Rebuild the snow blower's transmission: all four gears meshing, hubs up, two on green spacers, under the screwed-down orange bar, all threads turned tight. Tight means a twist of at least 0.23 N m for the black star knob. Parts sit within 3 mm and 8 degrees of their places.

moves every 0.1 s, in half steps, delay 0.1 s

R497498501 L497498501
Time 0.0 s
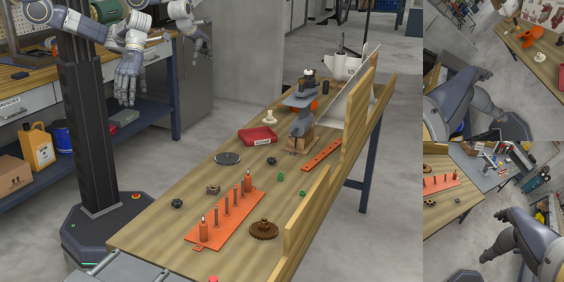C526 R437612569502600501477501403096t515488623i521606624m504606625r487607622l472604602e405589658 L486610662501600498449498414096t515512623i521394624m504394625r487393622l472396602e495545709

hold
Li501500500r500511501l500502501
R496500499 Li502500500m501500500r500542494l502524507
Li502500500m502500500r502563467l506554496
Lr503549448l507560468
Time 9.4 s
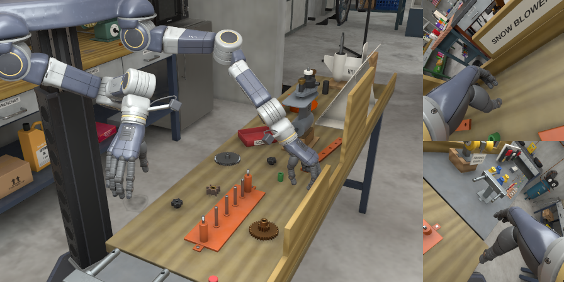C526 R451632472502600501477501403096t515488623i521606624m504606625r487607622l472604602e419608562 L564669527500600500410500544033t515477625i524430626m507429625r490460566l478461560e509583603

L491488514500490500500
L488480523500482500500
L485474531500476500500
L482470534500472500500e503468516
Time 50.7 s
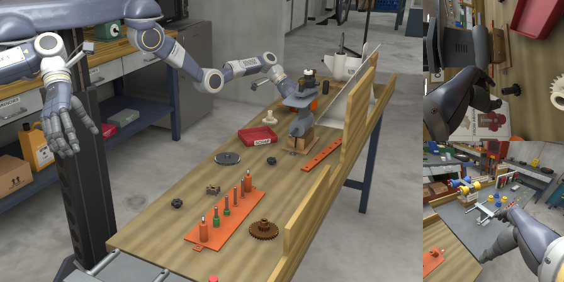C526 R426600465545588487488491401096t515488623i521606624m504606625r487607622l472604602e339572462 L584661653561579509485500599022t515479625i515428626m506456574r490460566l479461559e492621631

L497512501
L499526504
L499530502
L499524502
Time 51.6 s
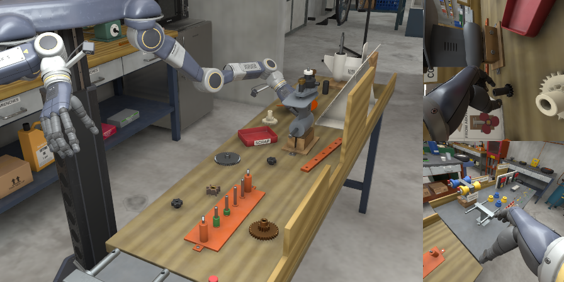C526 R426600465545588487488491401096t515488623i521606624m504606625r487607622l472604602e339572462 L584668654561579509486500599022t515479625i515428626m506456574r490460566l479461559e492621632

hold
Lt500494500i500506500
Lt500495500i500507500
Lt500495500i500506500
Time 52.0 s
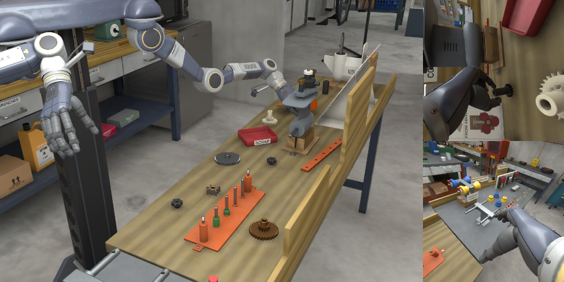C526 R426600465545588487488491401096t515488623i521606624m504606625r487607622l472604602e339572462 L584668654561579509486500599012t515472625i515434626m506456574r490460566l479461559e492621632

Lt500495500i501507500
Lt500498499i500504499
Lt500493498i501508497m500500499r500500499l500500499
Lt501487496i502513495m500500497r500500497l500500497
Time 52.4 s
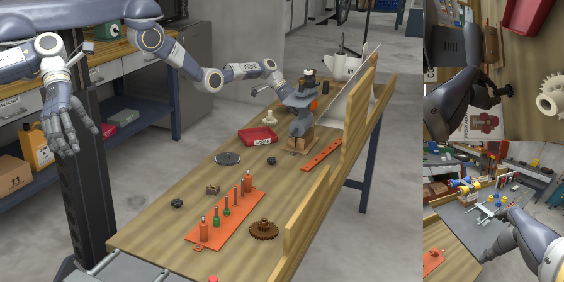C526 R426600465545588487488491401096t515488623i521606624m504606625r487607622l472604602e339572462 L584668654561579509486500599008t515470625i515439626m506456574r490460566l479461559e492621632

Lt501484495i502515495
Li502514495m500500497r500500497l501500497
Lm500500497r500500497
Lm500500497r500500497l501499498
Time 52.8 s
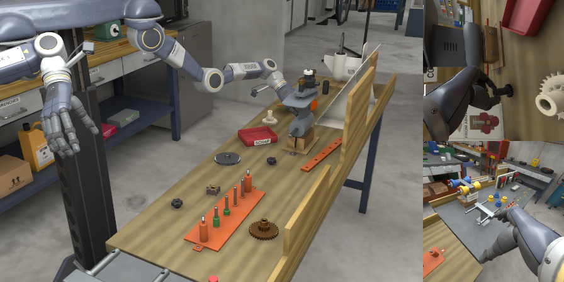C526 R426600465545588487488491401096t515488623i521606624m504606625r487607622l472604602e339572462 L584668654561579509485500599006t515469624i515440625m507456570r490460562l479461556e492621632

Lm500500497r500500497l500500498
hold
L496488499m500500497r500499497l500500498
L495472496
L484460484501498498500m500500497l500499498
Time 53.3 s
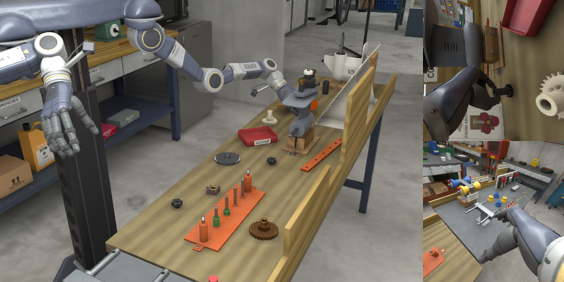C526 R426600465545588487488491401096t515488623i521606624m504606625r487607622l472604602e339572462 L584668654560579509485500599006t515469624i515440625m507456567r491460558l479460553e492621632

L462456462500496500500r499499499
L442462440500494500500
L432472428498494499500m500499499r499498499l500499499
L429480423498494499500
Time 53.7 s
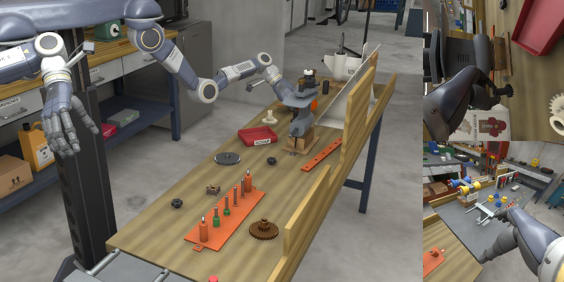C526 R426600465545588487488491401096t515488623i521606624m504606625r487607622l472604602e339572462 L577659646560579511482500598006t515469624i515440625m507456564r490459557l479459551e485631624

L429482423500492500500
L427482422500494500500
L427482422500494500500
L429482423500494500500
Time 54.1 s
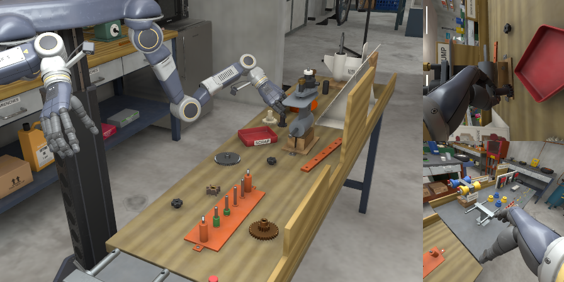C526 R426600465545588487488491401096t515488623i521606624m504606625r487607622l472604602e339572462 L559655626560579514477500597007t515469624i515440625m507455563r490457556l478458551e464644610

L430482421500494500500
L431482419498492499500
L435482418498492499500
L441482414500494500500
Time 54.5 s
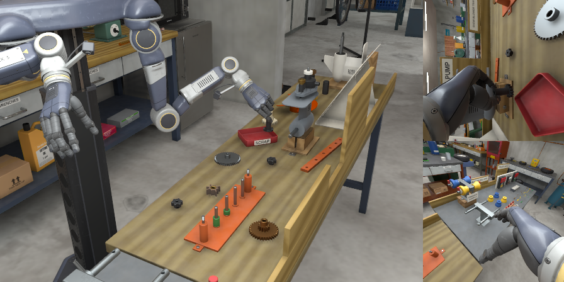C526 R426600465545588487488491401096t515488623i521606624m504606625r487607622l472604602e339572462 L544652608559579518471500596007t515469624i515440625m507455563r490457556l478458551e445647604

L447482410500494500500
L453482408500494500500
L459484405500494500500
L466484402498492499500
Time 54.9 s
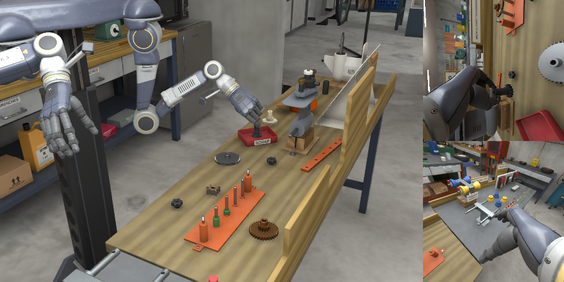C526 R426600465545588487488491401096t515488623i521606624m504606625r487607622l472604602e339572462 L534648590558579521467499594007t515469624i515440625m507455563r490457556l478458551e435647604

L471482399498492499500
L475482400498494499500
L478484399500494500500
L478484397500494500500
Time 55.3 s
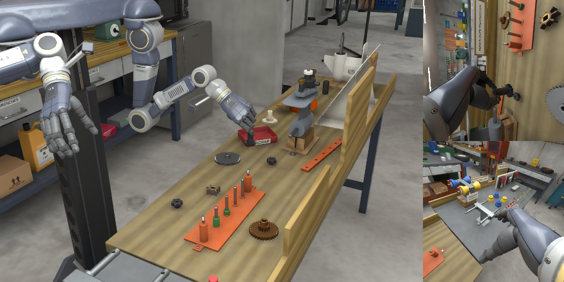C526 R426600465545588487488491401096t515488623i521606624m504606625r487607622l472604602e339572462 L527645567557579523462500592007t515469624i515440625m507455563r490457556l478458551e434647607

L478482399498492499500
L480484400498492499500
L480484400500494500500
L478490404499494502500
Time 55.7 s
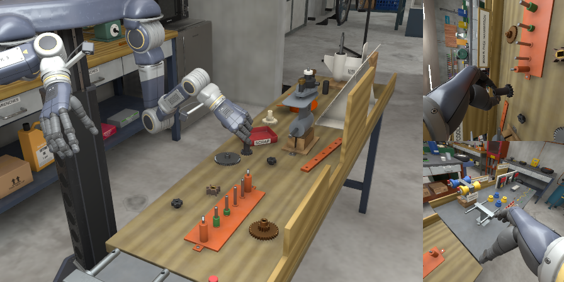C526 R426600465545588487488491401096t515488623i521606624m504606625r487607622l472604602e339572462 L522642544556579527457500590007t515469624i515440625m507455563r490457556l478458551e448647603

L480500411497492501500
L486516432498494499500
L490530463
L496530488
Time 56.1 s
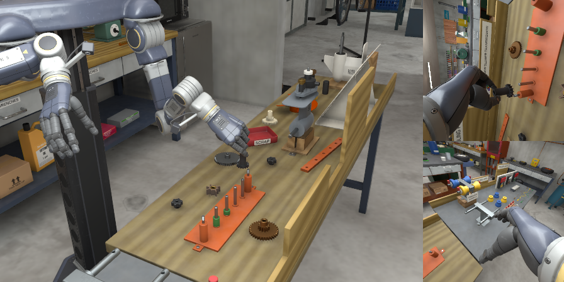C526 R426600465545588487488491401096t515488623i521606624m504606625r487607622l472604602e339572462 L518642524554579529452500588007t515469624i515440625m507455563r490457556l478458551e459644593

L498522499
L499514502
R499500502502500501500 L501508503
R499500502 L501504503
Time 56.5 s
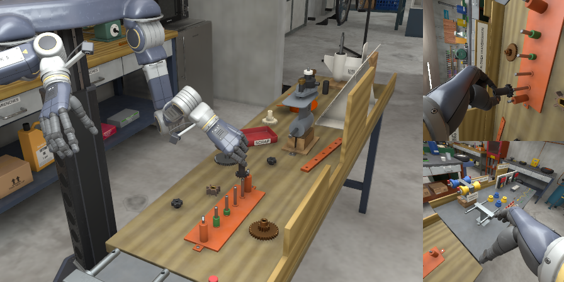C526 R426600465545588487488491401096t515488623i521606624m504606625r487607622l472604602e339572462 L518648522554579529452500588007t515469624i515440625m507455563r490457556l478458551e458645594

hold
hold
hold
hold
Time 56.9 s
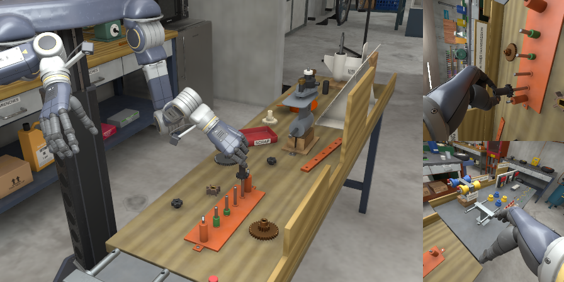C526 R426600465545588488488492401096t515488623i521606624m504606625r487607622l472604602e339572462 L518648522554579529452501588007t515469624i515440625m507455563r490457556l478458551e457645594

hold
hold
L499500502
L501500504
hold
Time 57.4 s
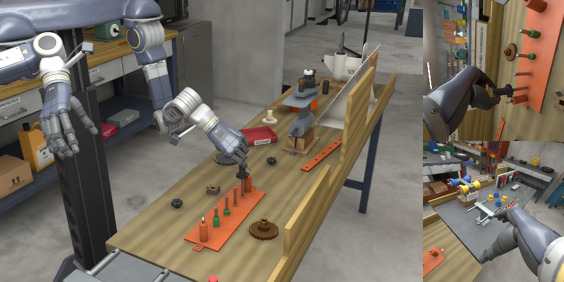C526 R426600465545588488488492401096t515488623i521606624m504606625r487607622l472604602e339572462 L518648522554579529452501588007t515469624i515440625m507455563r490457556l478458551e457645594

hold
hold
L500504500
L500510500
